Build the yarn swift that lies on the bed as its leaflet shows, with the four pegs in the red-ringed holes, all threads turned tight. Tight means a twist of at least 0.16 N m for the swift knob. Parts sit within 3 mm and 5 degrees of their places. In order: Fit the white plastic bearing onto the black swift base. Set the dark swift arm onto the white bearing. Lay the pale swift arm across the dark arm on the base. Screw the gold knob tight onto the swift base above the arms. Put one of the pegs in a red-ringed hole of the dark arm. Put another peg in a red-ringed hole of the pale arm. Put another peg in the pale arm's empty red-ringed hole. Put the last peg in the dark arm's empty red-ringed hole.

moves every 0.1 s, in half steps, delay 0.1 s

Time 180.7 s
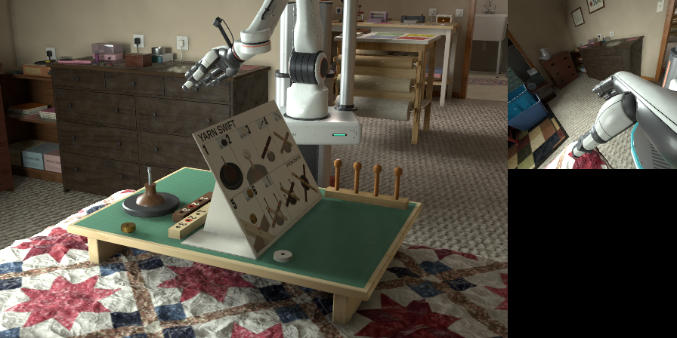C518 R445573730423564501498496600136t521485675i530648677m506649678r482650673l460647646e540480770

hold
B501501495
B504503483
B509507468
B513510454
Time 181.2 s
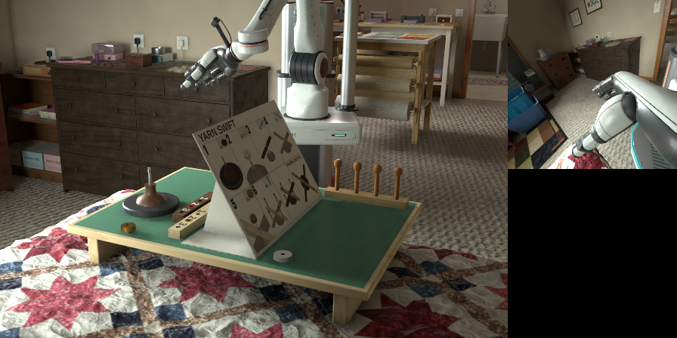C518 R443573732423564504501496600136t521484675i530648677m506649678r482650673l460647646e540480770

B516512442
B517513436
B519513431
B518513433
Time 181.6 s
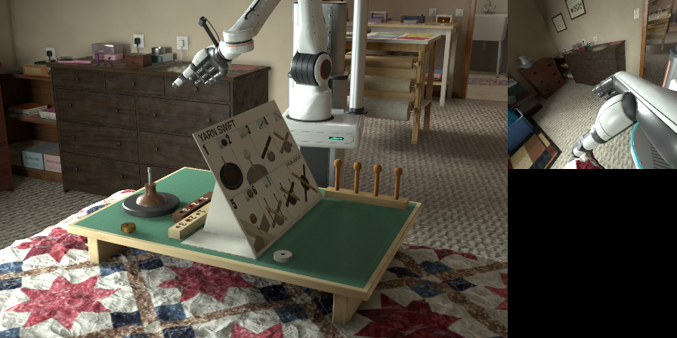C518 R439573744425564518519496598136t521484675i530648677m506649678r482650673l460647646e541480764

B517512438
B514510448
B510508462
B506505477
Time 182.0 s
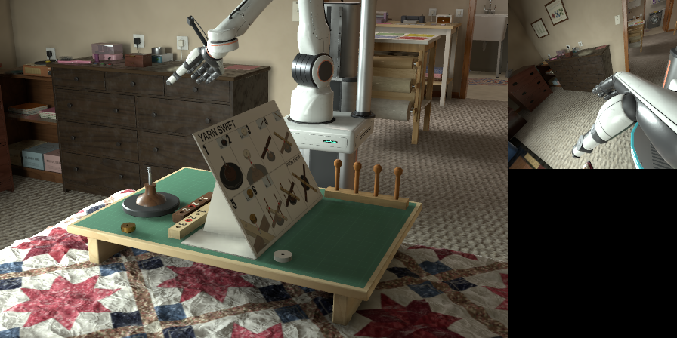C518 R436573756429564530536496593136t521484675i530648677m506649678r482650673l460647646e540480758

hold
hold
hold
hold
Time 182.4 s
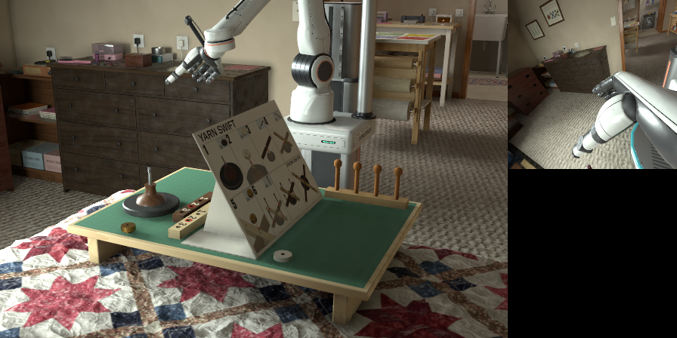C518 R436573758430564532538496592136t521484675i530648677m506649678r482650673l460647646e540480757

hold
Ri499500500m500495500
Ri496500500m500466495r500478502l501493503
Ri494500500m501428470r501439488l503462509
Ri493500499m502426443r503412448l509419487
Rm503453439r503433425l509417448
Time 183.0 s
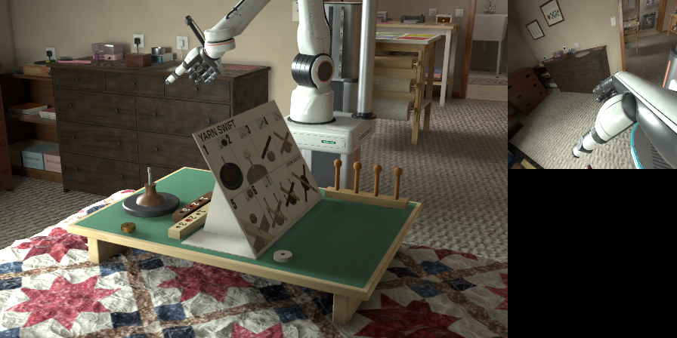C518 R436573758430564532538496592124t521485675i526648677m506611671r482623673l461635651e540480757

Rm502482462r502471437l506450435
Rm501496487r501497470l501490454
Rm500498492l500502482
Rt500501500i499500500r501500497l501501493
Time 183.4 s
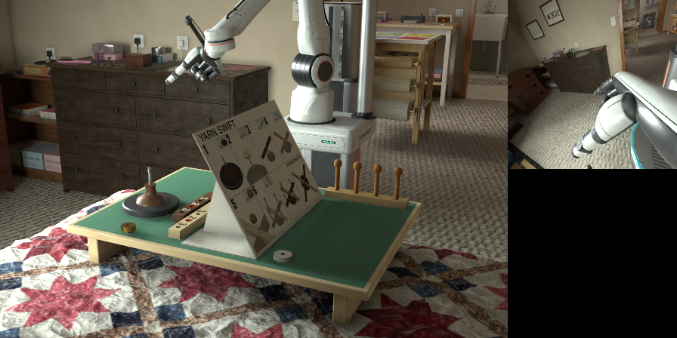C518 R436573758430564532538496592097t521484675i522643678m509562611r485557597l469554591e540480757

R501496486t500507501i500495500
R503490468t500512501i500490500r500500499
R506490447500496500500t500516501i500489500
R508496431499494499500t500513500i500490499
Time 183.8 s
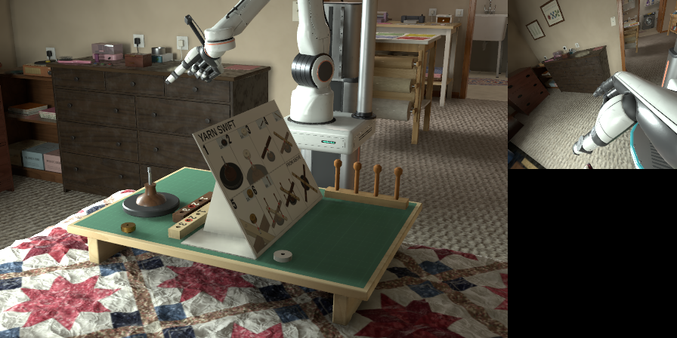C518 R436572754430564532538496592087t522491676i522637678m508562605r486557594l470555585e539480756

R510496416497490497500t500513500i500489500
R514496404499484496500t500513500i500488500
R517494399497478494500t500513500i500487500
R519492398496474493500t500511500i500488496
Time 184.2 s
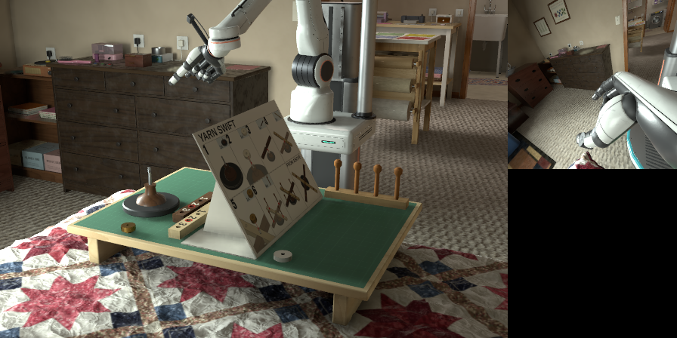C518 R438571736429565527531495595063t522509677i522623678m508562605r486557594l470555585e537481751

R518490403498468491500t500509496i500488488
R519490410498464491500t500509491i502488480
R519488419498464491500t501510484i501494488
R518486425498462489500t501507486i501497491
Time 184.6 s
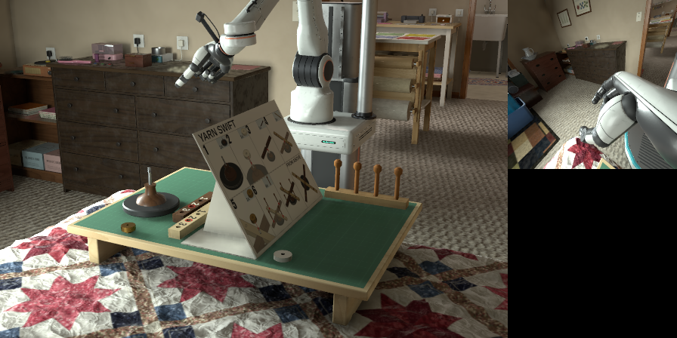C518 R443569714429570510510495599040t522523673i522605666m508562605r486557594l470555585e539481749

R518484430498462489500i500499496
R519484432499462490500t501507493i501495497
R521484433499464490500t501501497i500500499
R521482433499462490500t500501497
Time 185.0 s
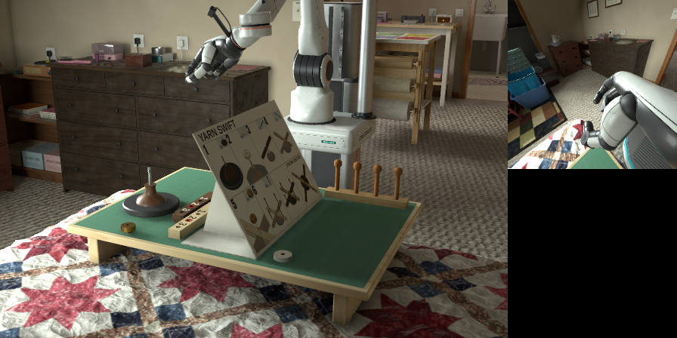C518 R447567697434575492482495598029t523531658i523601657m508562605r486557594l470555585e542480752

R521482436502462490500
R522480435502464490500t500500499
R525478432502464490500t500500499
R525478432503462492500
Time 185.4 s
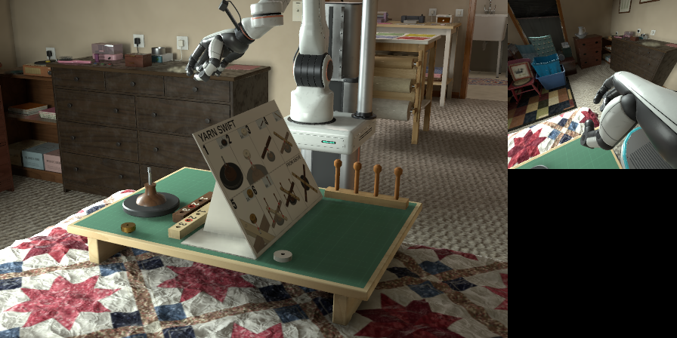C518 R452563681444580477457496590029t523532655i523602657m508562605r486557594l470555585e545480756

R526478436503462492500
R526476436503464492500
R529474436505464490500
R531476435506462492500
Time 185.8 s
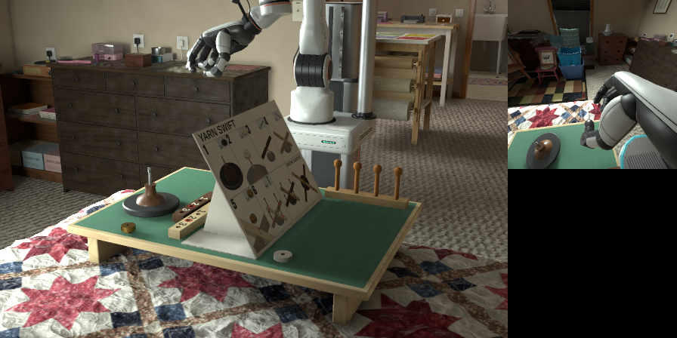C518 R459559665457584467434496575029t523532655i523602657m508562605r486557594l470555585e546479758

R532476437505462493500
R533476438505464493500
R535476437506464495500
R535478437506464495500
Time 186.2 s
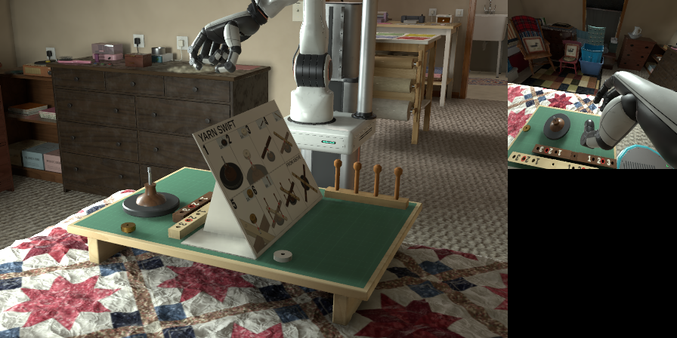C518 R467554651472588462416497554029t523532655i523602657m508562605r486557594l470555585e546479757

R538480437506462495500
R539482438506462495500
R539484438507464496500
R538488437507464496500
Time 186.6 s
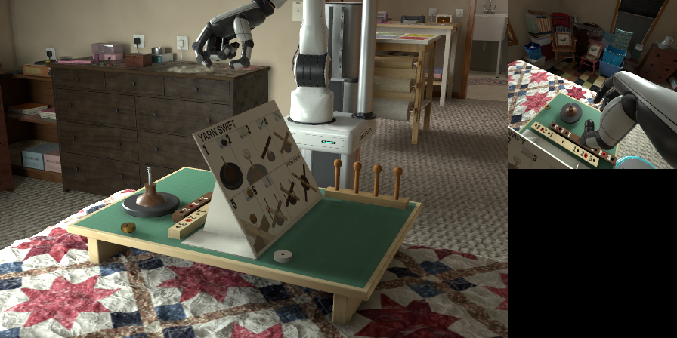C518 R476550637485591461404497529029t523532655i523602657m508562605r486557594l470555585e545480755

R541492434507464496500
R541494434506464497500
R539500436507464499500
R538504434507462499500
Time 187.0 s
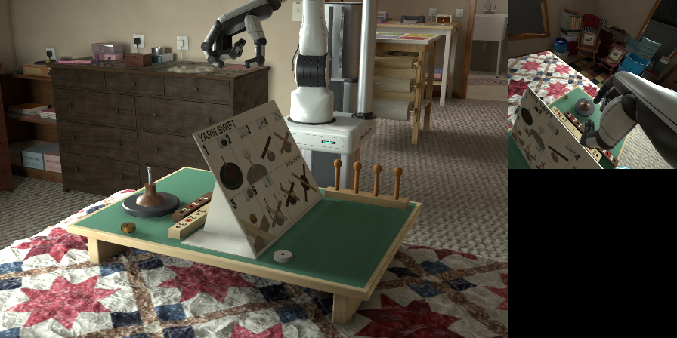C518 R485549622497594466400498503029t523532655i523602657m508562605r486557594l470555585e544480748

R536510433507464499500
R535514434506464500500
R533518435506464500500
R531522435506464500500
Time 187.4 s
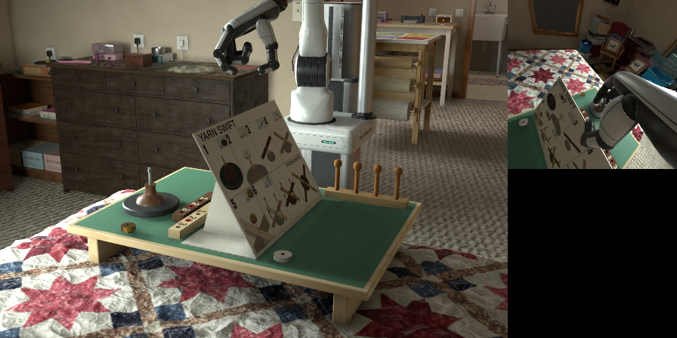C518 R494551608505596473403499476029t523532655i523602657m508562605r486557594l470555585e543483739

R529528434507464502500
R529532434505464503500
R526534436503464503500
R523536439504464504500
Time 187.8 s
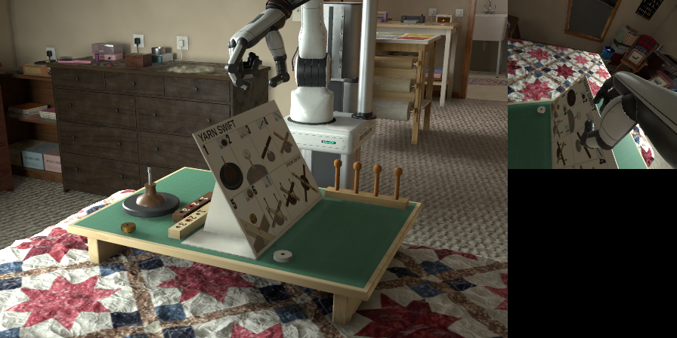C518 R501558593510598482413500450029t523532655i523602657m508562605r486557594l470555585e541487727

R520540439504466504500
R520544439504466504500
R519546440504464504500
R517546441503464506500
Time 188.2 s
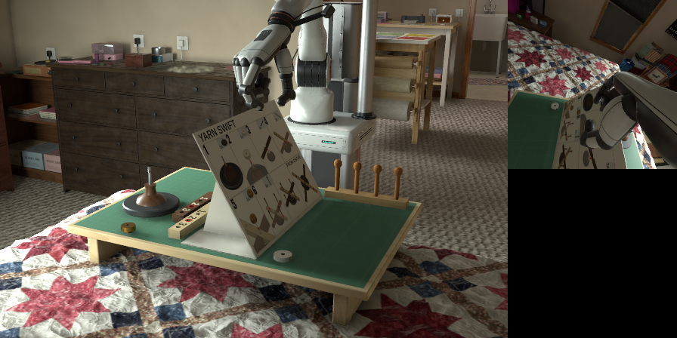C518 R506567580510599491430500429029t523532655i523602657m508562605r486557594l470555585e539494714

R515550441503466506500
R513556440503466506500
R515566436500466506500
R515574433500466506500
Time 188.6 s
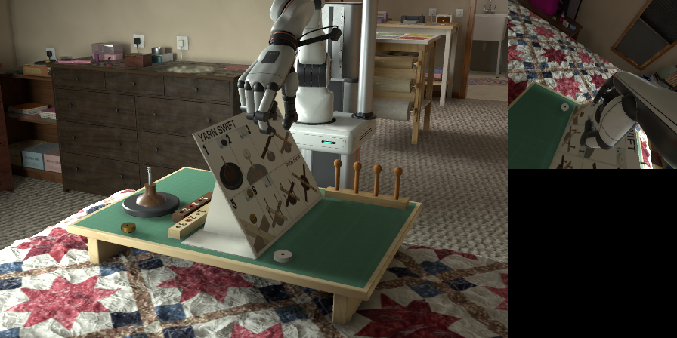C518 R510578567506600498451501413029t523532655i523602657m508562605r486557594l470555585e537505701

R514580434500470506500
R511586437498476504500
R507586445497482503500
R506586452497488503500
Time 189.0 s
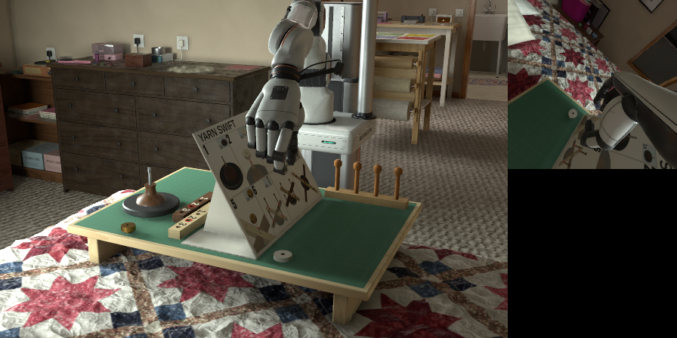C518 R514595552502600501472501404029t523532655i523602657m508562605r486557594l470555585e535524687

R503578468497492503500
R501568480
R499550490
R497536497
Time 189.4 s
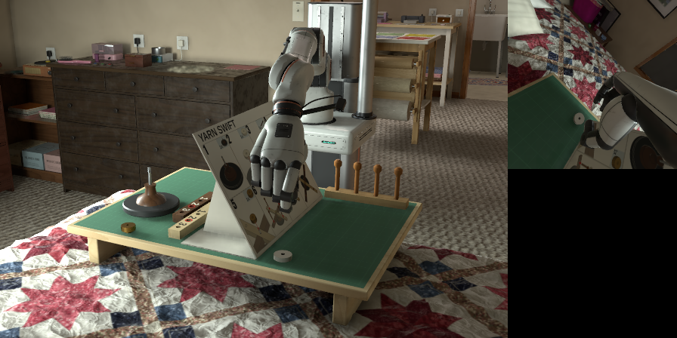C518 R515612544499600501479501402029t523532655i523602657m508562605r486557594l470555585e534541679

R497518500
hold
hold
R500498503
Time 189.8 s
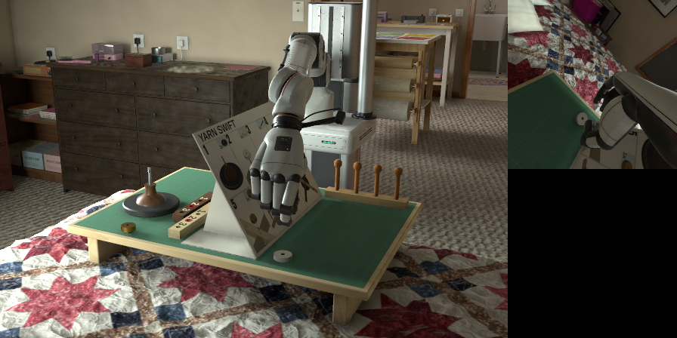C518 R515618543500600500479500402029t523532655i523602657m508562605r486557594l470555585e534543678

R500498503500498500500
hold
hold
R498498504
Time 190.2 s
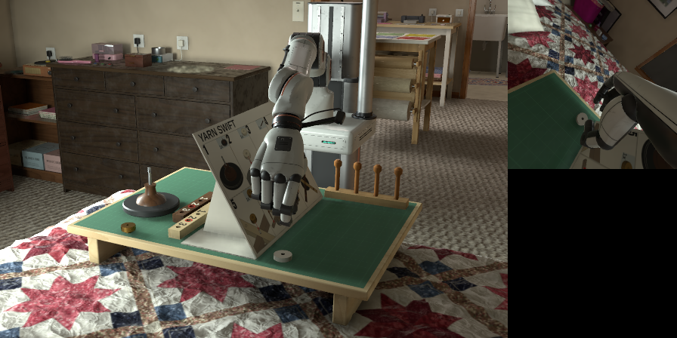C518 R515618543500600500480500402029t523532655i523602657m508562605r486557594l470555585e534543678

hold
hold
R496510501
R493526501
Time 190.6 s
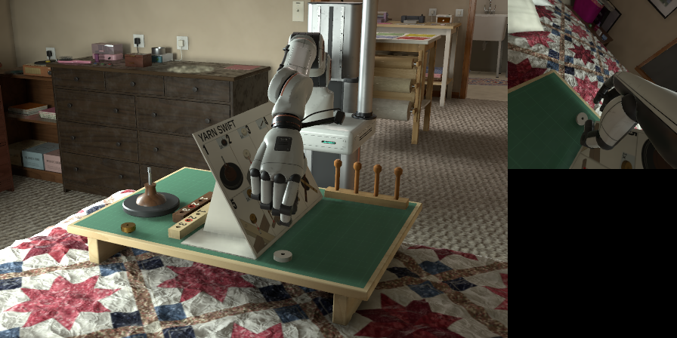C518 R515618543500600500480500402029t523532655i523602657m508562605r486557594l470555585e534543679

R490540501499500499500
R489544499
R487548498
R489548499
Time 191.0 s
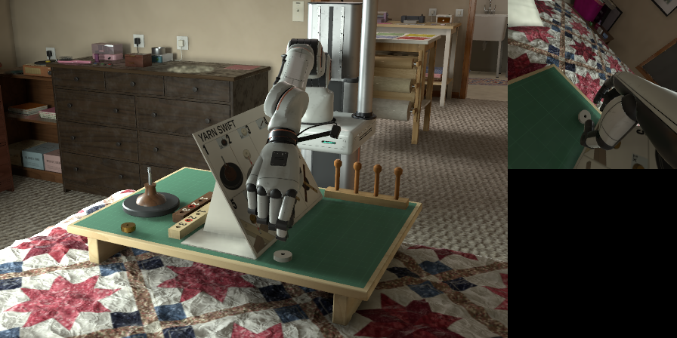C518 R513627543500600500480500402029t523532655i523602657m508562605r486557594l470555585e533547677

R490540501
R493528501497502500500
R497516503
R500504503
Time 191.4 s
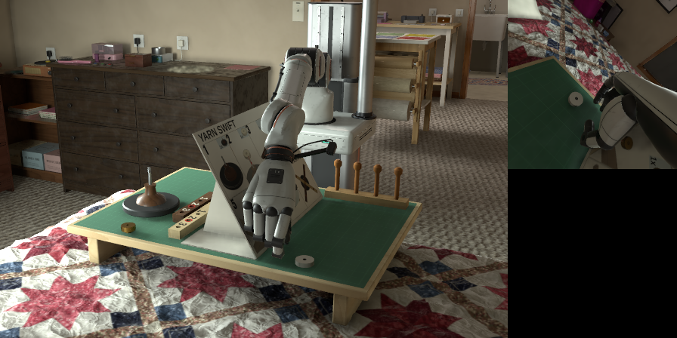C518 R511636542500600500479500402029t523532655i523602657m508562605r486557594l470555585e532553676

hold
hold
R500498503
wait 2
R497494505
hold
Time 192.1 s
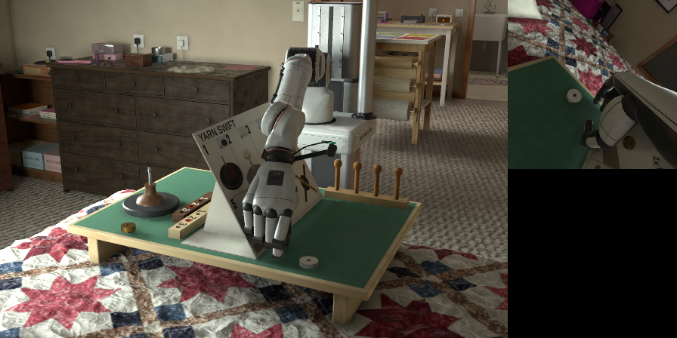C518 R511636542500600499479499402029t523532655i523602657m508562605r486557594l470555585e532553676

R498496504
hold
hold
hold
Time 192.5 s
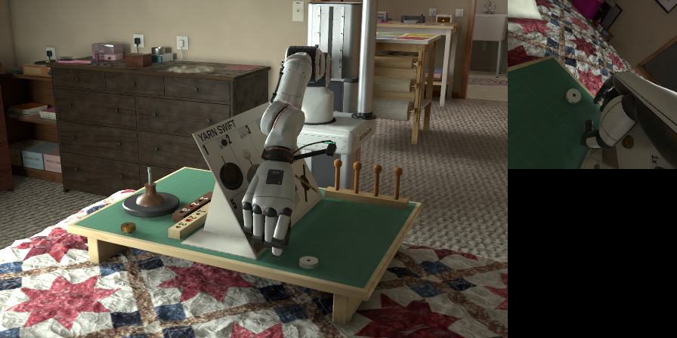C518 R511636543500600499479499402029t523532655i523602657m508562605r486557594l470555585e532552677

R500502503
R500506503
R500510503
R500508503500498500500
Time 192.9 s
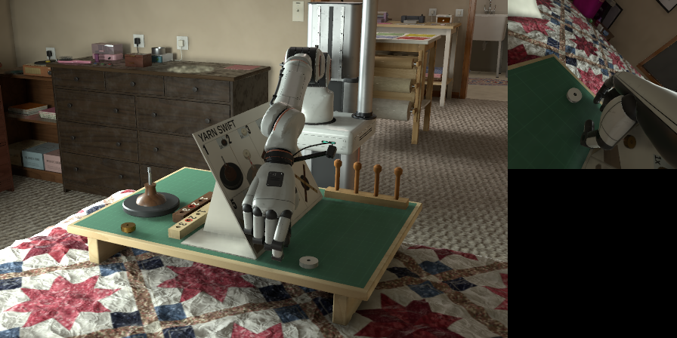C518 R511637543500600500479500402029t523532655i523602657m508562605r486557594l470555585e532553676

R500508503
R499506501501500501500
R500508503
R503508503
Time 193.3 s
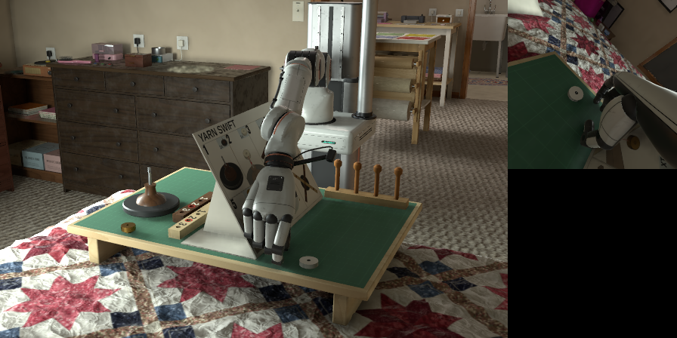C518 R511639542500600500480500402029t523532655i523602657m508562605r486557594l470555585e532555676

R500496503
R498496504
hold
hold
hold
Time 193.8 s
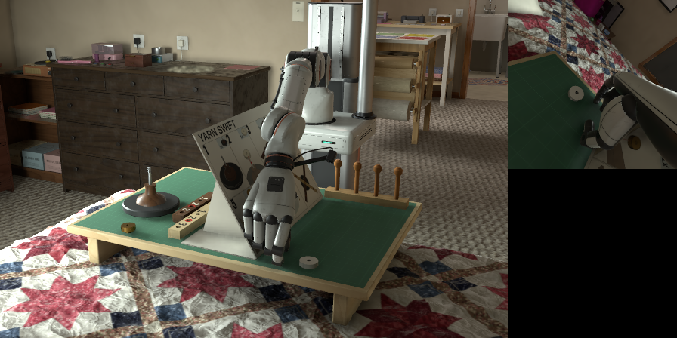C518 R511640542500600500480500402029t523532655i523602656m508562605r486557594l470555585e532556676

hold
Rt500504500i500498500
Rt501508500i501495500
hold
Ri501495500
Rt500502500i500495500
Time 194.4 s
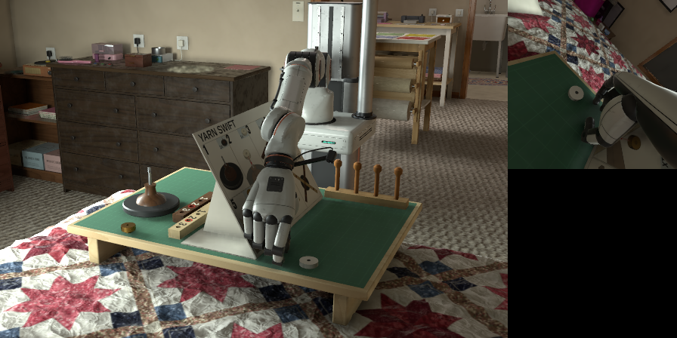C518 R511640542500600500480500402020t524539655i524597656m508562605r486557594l470555585e532556676

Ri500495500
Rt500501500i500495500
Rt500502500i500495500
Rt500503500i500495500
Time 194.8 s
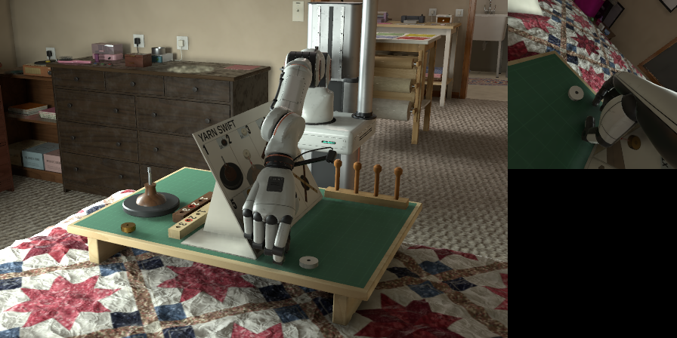C518 R511640542500600500480500402015t524540655i524592657m508562605r486557594l470555585e532556676

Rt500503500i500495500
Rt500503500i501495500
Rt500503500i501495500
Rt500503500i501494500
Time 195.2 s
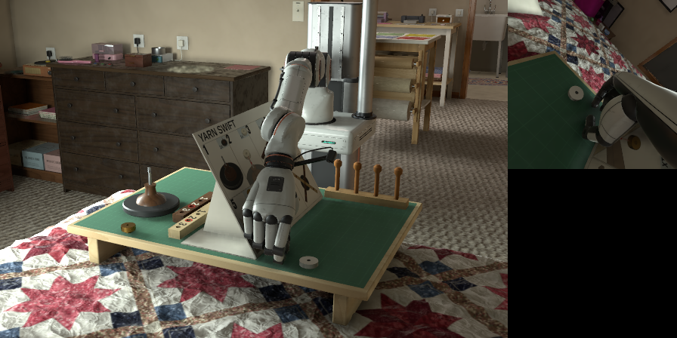C518 R511640542500600500480500402009t524544655i525587657m508562605r486557594l470555585e532556676

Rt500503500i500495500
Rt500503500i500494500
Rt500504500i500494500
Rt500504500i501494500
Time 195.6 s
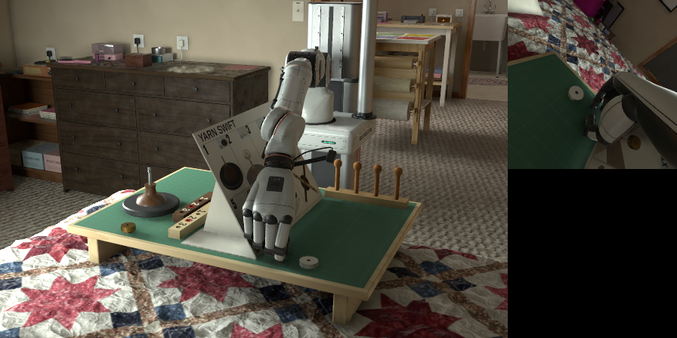C518 R511640542500600500480500402003t524547655i526581657m508562605r486557594l470555585e532556676

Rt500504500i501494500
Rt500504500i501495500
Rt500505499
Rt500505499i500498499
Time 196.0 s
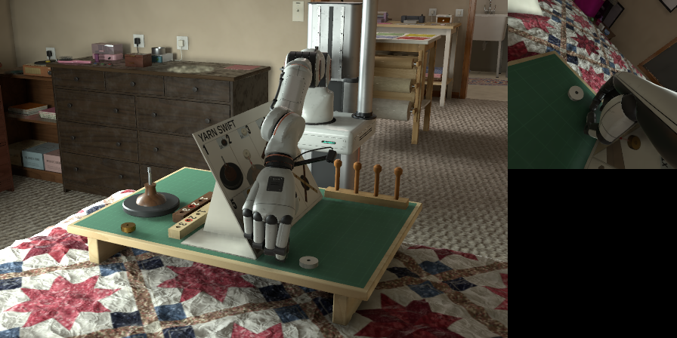C518 R511640542500600500480500402000t524552655i527575657m508562605r486557594l470555585e532556676

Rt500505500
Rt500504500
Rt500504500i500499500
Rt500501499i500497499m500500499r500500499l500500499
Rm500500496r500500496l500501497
